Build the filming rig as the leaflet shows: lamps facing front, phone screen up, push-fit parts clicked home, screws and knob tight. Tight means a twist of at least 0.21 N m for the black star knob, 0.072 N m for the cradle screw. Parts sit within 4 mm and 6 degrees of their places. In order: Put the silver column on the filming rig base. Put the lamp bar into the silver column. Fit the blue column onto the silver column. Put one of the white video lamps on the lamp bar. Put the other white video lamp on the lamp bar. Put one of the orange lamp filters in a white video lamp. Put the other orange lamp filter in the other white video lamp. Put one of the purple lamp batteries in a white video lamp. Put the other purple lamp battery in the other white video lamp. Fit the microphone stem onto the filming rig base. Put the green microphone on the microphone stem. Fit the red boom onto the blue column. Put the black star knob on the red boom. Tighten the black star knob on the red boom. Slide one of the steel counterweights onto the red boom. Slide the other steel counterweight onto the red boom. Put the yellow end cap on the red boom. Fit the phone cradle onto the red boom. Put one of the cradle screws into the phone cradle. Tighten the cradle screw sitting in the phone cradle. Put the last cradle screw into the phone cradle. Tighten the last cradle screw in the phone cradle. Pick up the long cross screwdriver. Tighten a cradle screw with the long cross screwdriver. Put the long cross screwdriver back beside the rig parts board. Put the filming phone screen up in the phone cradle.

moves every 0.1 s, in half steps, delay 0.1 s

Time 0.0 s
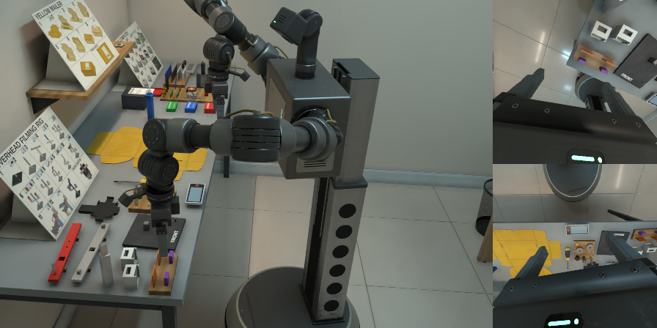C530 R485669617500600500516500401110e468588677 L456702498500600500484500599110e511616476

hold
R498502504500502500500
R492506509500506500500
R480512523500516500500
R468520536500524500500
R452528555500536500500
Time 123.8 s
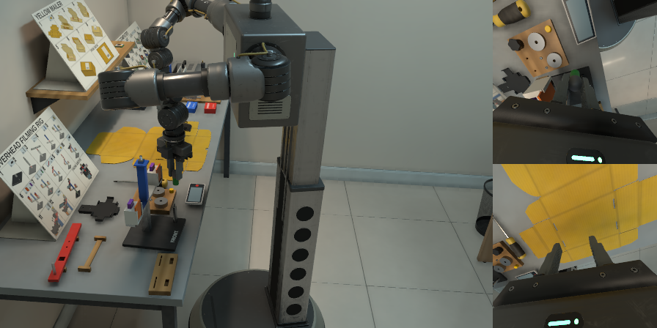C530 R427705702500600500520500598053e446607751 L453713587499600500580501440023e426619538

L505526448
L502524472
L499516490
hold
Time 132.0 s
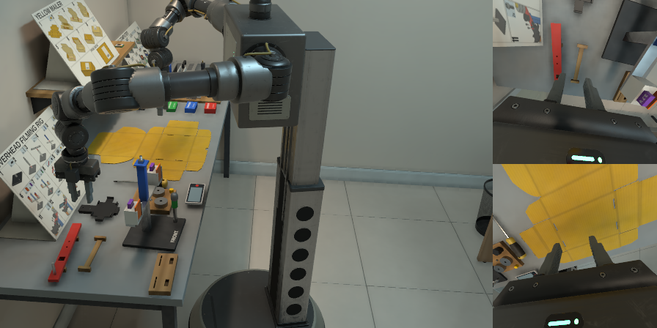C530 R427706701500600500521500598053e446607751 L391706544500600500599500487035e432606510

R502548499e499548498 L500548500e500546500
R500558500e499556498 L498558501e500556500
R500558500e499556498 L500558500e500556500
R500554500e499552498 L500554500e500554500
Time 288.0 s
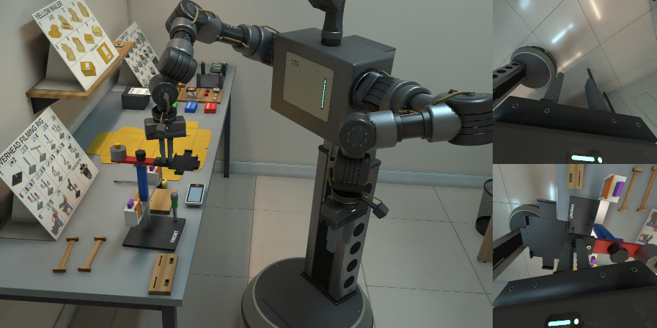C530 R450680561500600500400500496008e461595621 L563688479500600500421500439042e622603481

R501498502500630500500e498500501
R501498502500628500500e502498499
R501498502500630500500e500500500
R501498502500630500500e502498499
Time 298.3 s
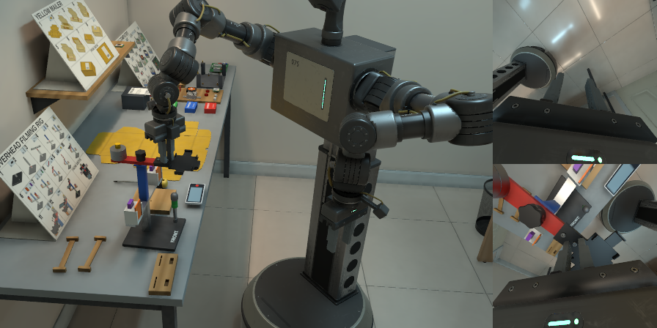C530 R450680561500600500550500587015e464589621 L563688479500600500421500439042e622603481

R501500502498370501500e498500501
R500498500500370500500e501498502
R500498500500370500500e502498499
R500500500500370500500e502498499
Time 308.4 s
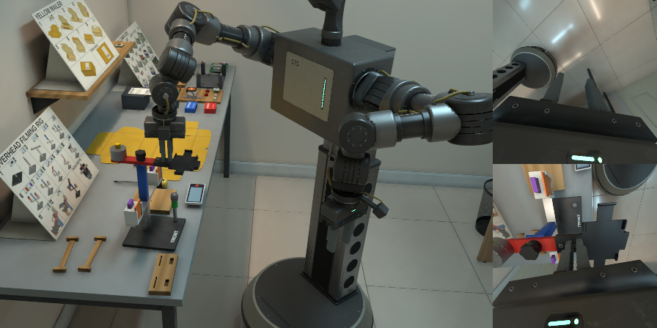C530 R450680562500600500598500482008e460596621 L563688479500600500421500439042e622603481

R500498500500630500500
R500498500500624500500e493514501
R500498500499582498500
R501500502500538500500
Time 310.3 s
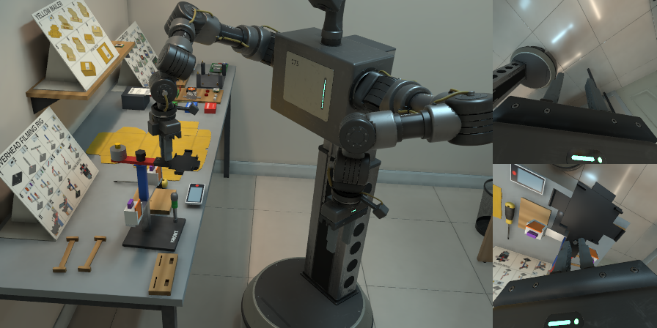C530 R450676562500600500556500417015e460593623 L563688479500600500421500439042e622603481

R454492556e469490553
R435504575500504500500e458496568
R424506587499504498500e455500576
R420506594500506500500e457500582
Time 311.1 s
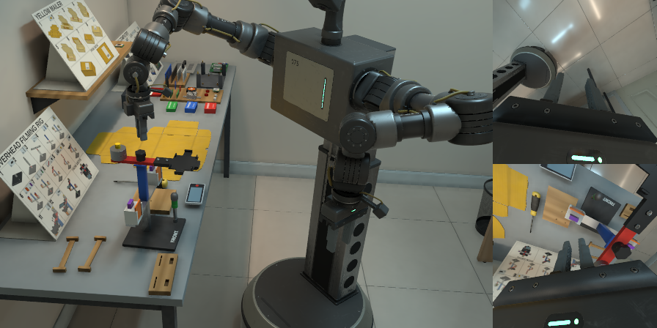C530 R424676592500600499551499414015e446592651 L563688479500600500421500439042e622603481

R426506586
R440504571500504500500
R452502555501504502500
R468502539
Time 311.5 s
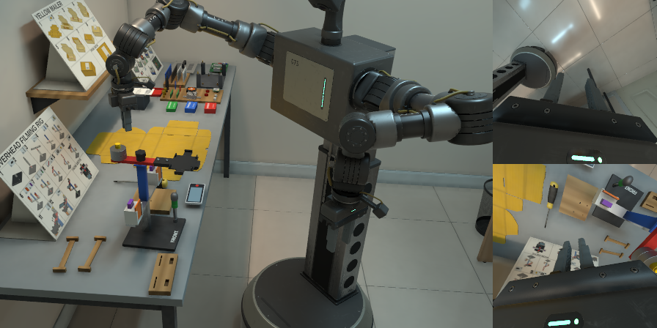C530 R411677608500600499548499412015e443594660 L563688479500600500421500439042e622603481

R480502526
R489500515
R494500508
R495500504
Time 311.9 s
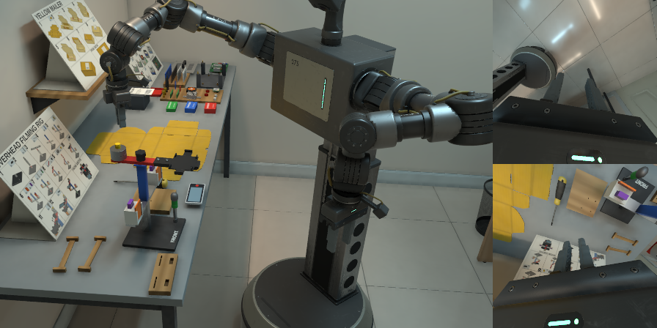C530 R407677613500600500548500412015e443595662 L563688479500600500421500439042e622603481

hold
hold
hold
B500500496
B500500486
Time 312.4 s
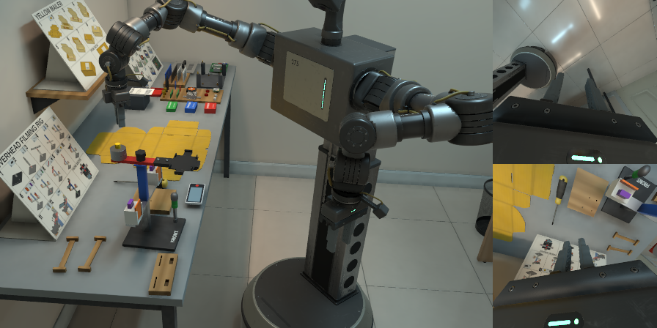C530 R406678613500600500548500412015e443595662 L563688479500600500421500439042e621603481

B500500470
R498500504 L497498503 B500500455
R498502507499502498500 L494498505 B500500442
R498502507 B500500432
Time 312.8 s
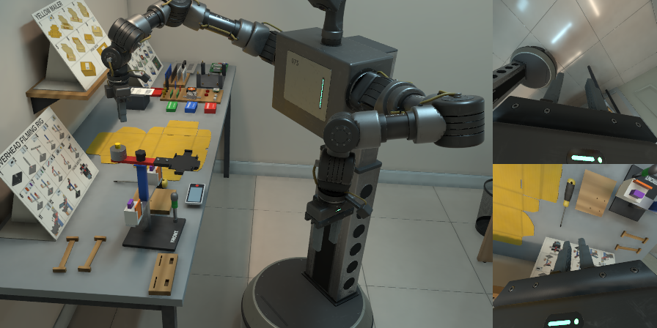C530 R405677629500600500539500408015e447595678 L549688481500600501416500446042e603603477

R500500506e503494500 L497498503 B500500426
B500500424
B500500426
B500500430
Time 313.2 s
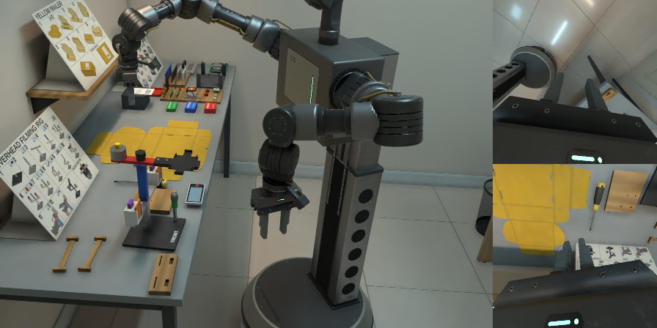C530 R408678667500600500518500402015e460594706 L517688492500600500406500465042e570603476

B500500438
B500500450
B500500464
R502498496 L503502497 B500500480
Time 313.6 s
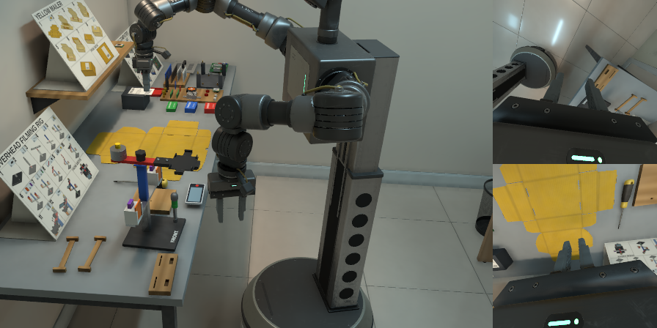C530 R416678696500600499502499400015e472594723 L494688505500600500402500481042e546603480

R500498494 L505502496
R499498493 L503502495
L502500496
hold
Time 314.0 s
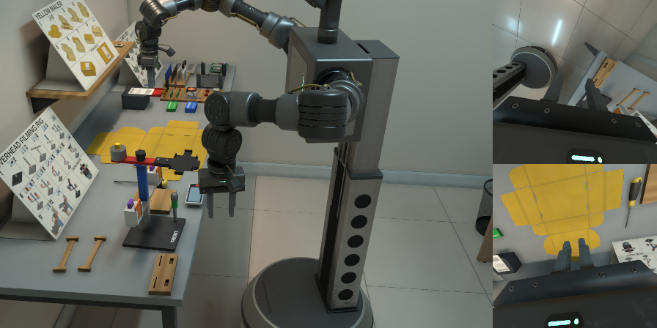C530 R418677698500600500500500400015e473594724 L492688506500600500401500484042e545603480

R500502503
hold
hold
hold
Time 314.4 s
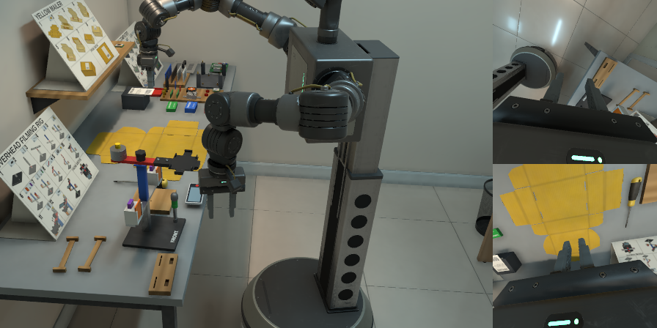C530 R417678698500600500500500400015e473594724 L492688506500600500401500483042e545603480

L499500508500492500508
L498500523497484500500
L497498545496468498500
L495498565495452497500
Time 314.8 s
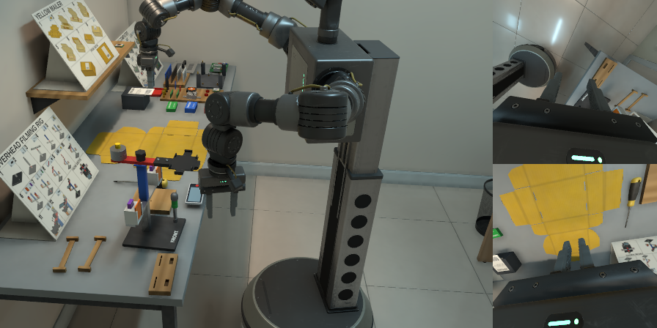C530 R418677698500600500500500400015e473594724 L492688508500600499403500476050e542602481

L493498586495436497500
L492500600492424497500e416468552
L491500606492418494500e408466564
L492498610493416492500e407470573
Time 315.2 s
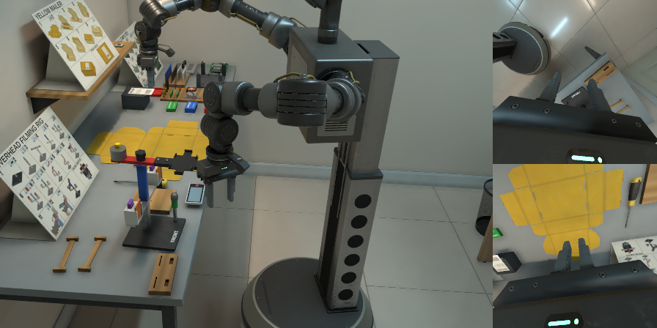C530 R418677698500600500500500400015e473594724 L491688525504600495422500438050e527596491

L491500609495414491500e414480572
L491500609496416493500e421488571
L491500606498414491500e429496567
L491500606499416490500e438502562
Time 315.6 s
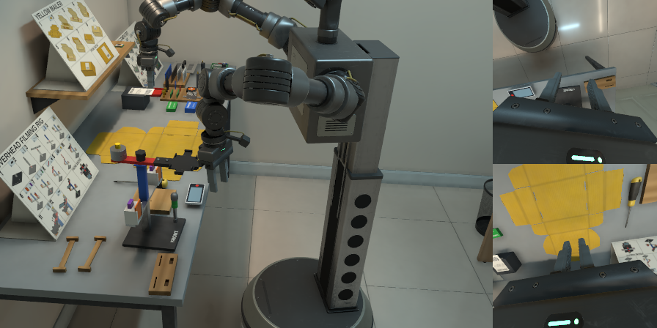C530 R417677698500600500500500400015e473594724 L489688546512599496467500406050e511593505

L490500604501416489500
L487502604502416490500
L484502604502414490500
L483504599505416490500
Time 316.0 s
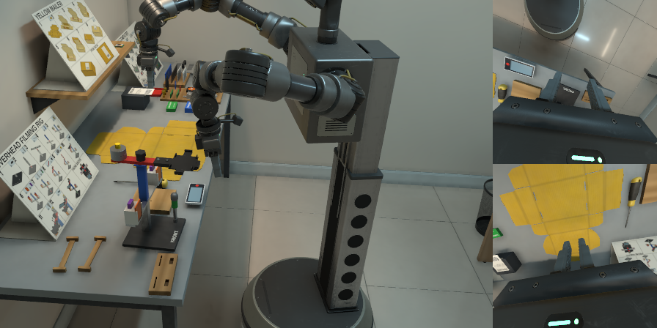C530 R417678698500600500500500400015e473594724 L487688567519598504523500403050e501596515

L481504596506416492500e470526526
L478506591506416492500e474526522
L473510587508416493500
L464516584510416494500
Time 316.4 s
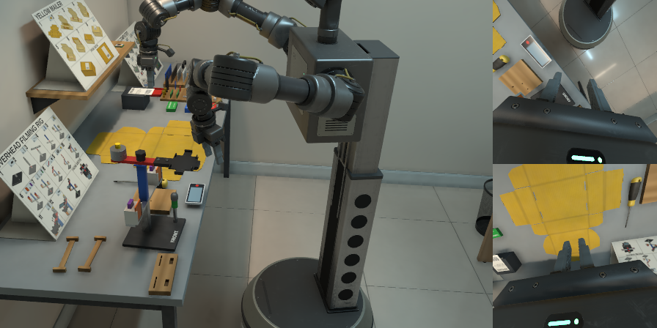C530 R417677698500600500500500400015e473594724 L483689585518597518571500430050e495601520

L456524581510416496500
L449532576510416496500
L441538572511416498500e474550525
L434544571511416501500
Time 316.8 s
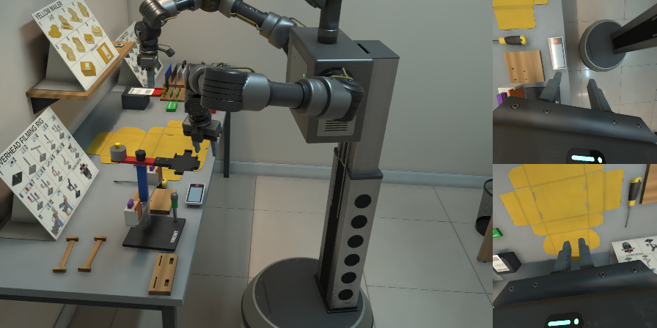C530 R417677698500600500500500400015e473594724 L474694601507595532598500478050e490611524

L429552567510416502500
L423560564510416502500
L416564559511416504500
L411570556511416506500e470566569
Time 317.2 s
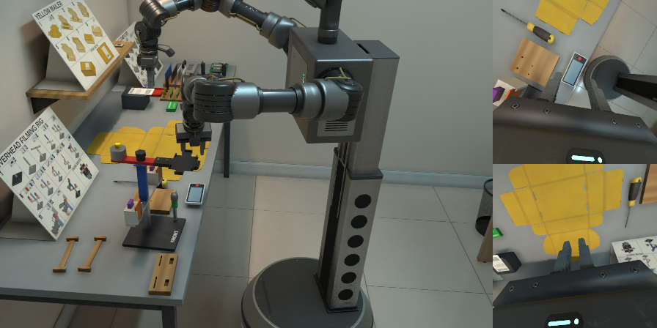C530 R418677698500600500500500400015e473594724 L461704614488592536594499533050e484623533

L410574555508414509500
L409578550506416510500
L409578550506416510500
L407578546504418510500
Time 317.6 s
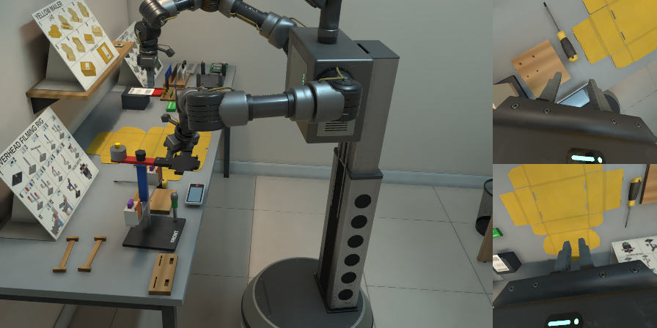C530 R417677698500600500500500400015e473594724 L443718624465589528562499579050e479637551

L416570541504424510500e497566627
L430562535501434510500e505554618
L453548522499456508500
L472540511500474506500
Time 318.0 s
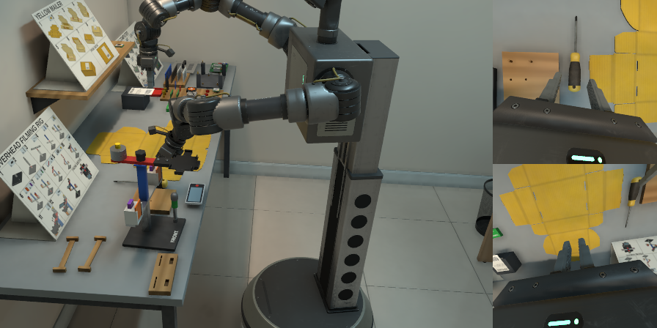C530 R417678698500600500500500400015e473594724 L428732633451587510519499598050e480648573

L487526501498488504500
L496516498
L499506498
hold
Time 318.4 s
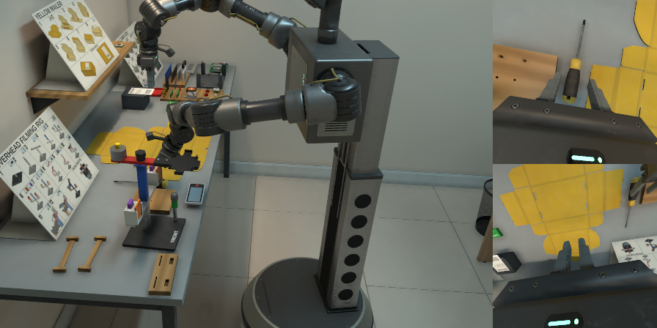C530 R417677698500600500500500400015e473594724 L426736633449586505511500599050e481651576

hold
hold
hold
L502508499
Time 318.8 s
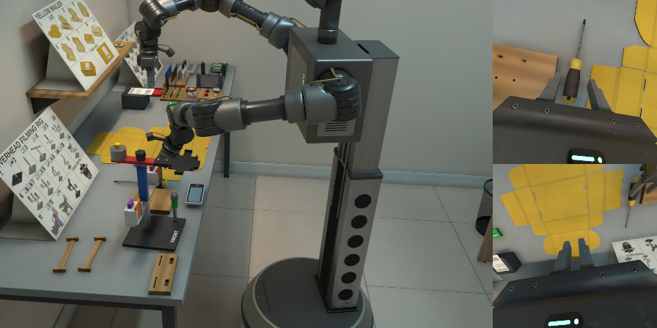C530 R417678698500600500500500400015e473594724 L426737634449586505511500599050e481652576

L503520497500502500500
L503538497
L502546499
L500542500
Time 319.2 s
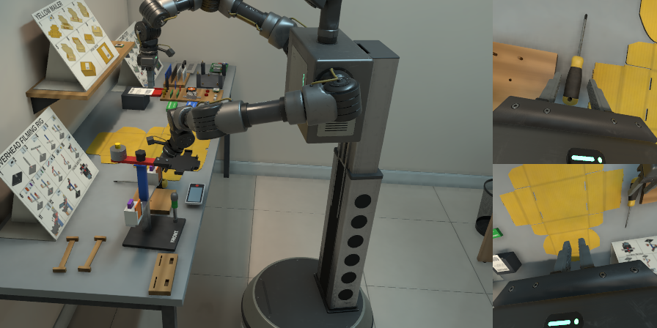C530 R417678698500600500500500400015e473594724 L426743633449586506512500599050e482656577

L500530500
L500516500
hold
hold
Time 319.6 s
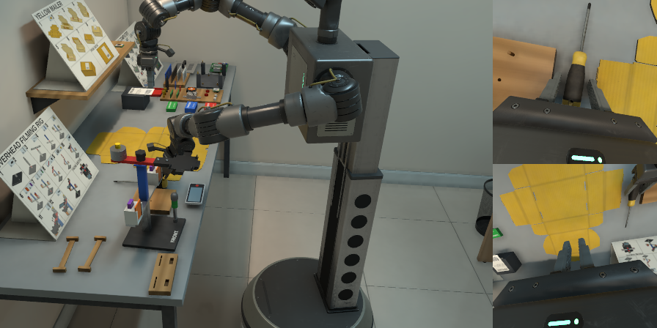C530 R417677698500600500500500400015e473594724 L426747633449586506512500599050e483659578

L500498500500500500460
L500498500500500500460
L500500500500500500460
hold
L502500499500500500466
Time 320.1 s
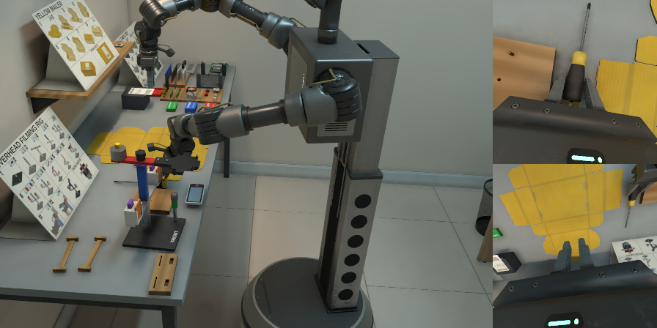C530 R417677698500600500500500400015e473594724 L426747633449586506512500599033e483659578

hold
hold
L500500500
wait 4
L500490500e497488500
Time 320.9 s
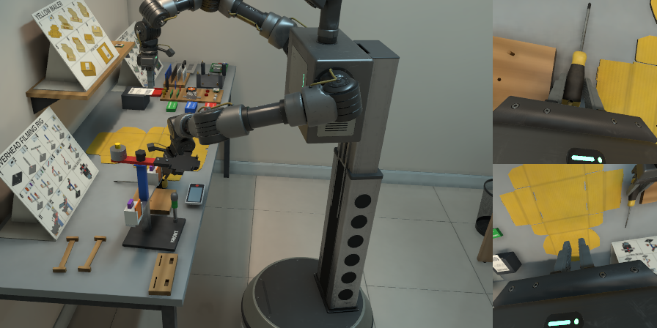C530 R417678698500600500500500400015e473594724 L426747633449586506512500599033e483659578

L500478497500502497500e493478492
L502456490499514493500e486458472
L507438481497530487500e482442449
L511416467494550478500e479418436
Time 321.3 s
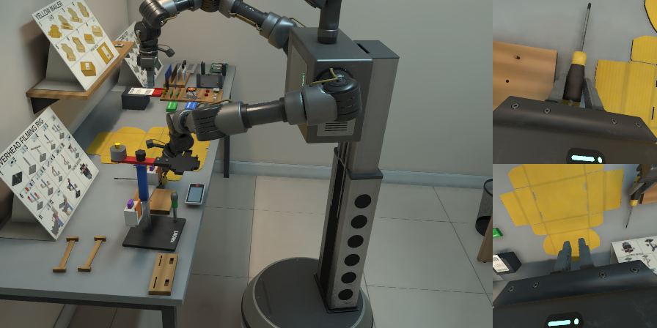C530 R417678698500600500500500400015e473594724 L427740632453588509521500598033e481652573

L516406454490566474500e482404434
L517396446487576469500
L518394442482578470500
L517390440476578473500
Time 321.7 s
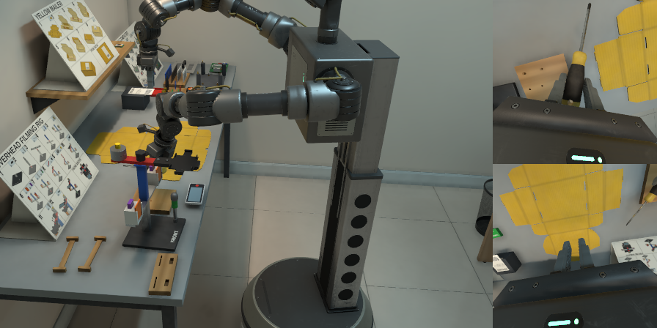C530 R417677698500600500500500400015e473594724 L430722622477596518562500578033e478633563

L517390437473578475500
L516390439472580480500
L514390434469578482500e515394548
L513390433467578489500e521394551
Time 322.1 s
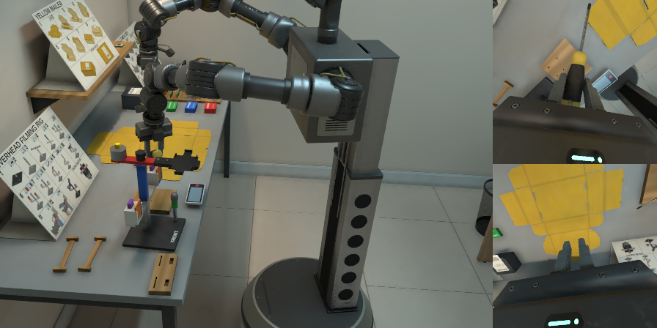C530 R417678698500600500500500400015e473594724 L433701610498600506593500536033e479613567

L509388431465578493500e529392549
L509388431465578499500
L508388430464578502500
L508388427464578507500
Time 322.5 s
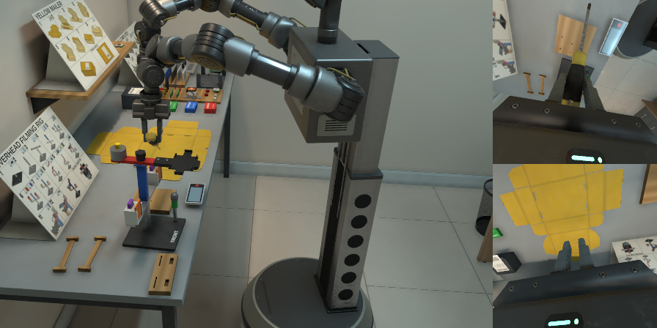C530 R417678698500600500500500400015e473594724 L434680597497599484599501485033e486593573

L506390428465578509500
L507388425468578515500
L508388427470578518500
L512390423474578522500
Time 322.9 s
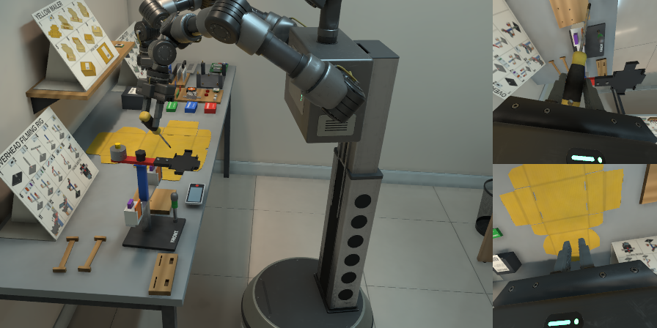C530 R417678698500600500500500400015e473594724 L435658583475592470578500437033e497573566

L517398425477576525500e582422384
L516410430482574529500e585442366
L514426440487576530500e584468353
L512446453489576530500e572504336
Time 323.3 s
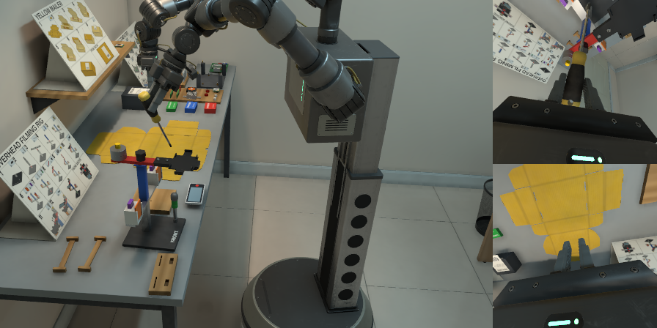C530 R418677698500600500500500400015e473594724 L438641570445581479537500407033e513560542

L510460465492578533500
L507474475498578534500
L507486481502574533500
L507500486506566529500
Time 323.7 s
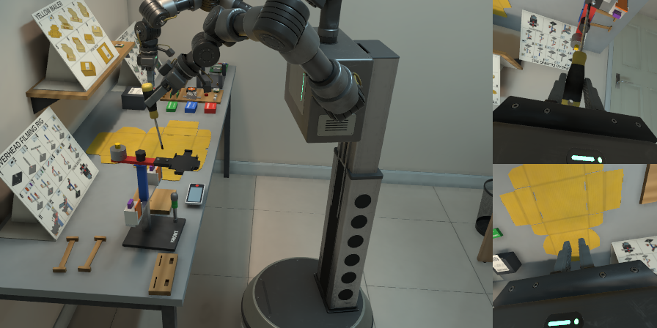C530 R417677698500600500500500400015e473594724 L440635564425566510486500401033e526571509

L508512491508556525500
L505518496506536516500
L502518499504518507500
hold
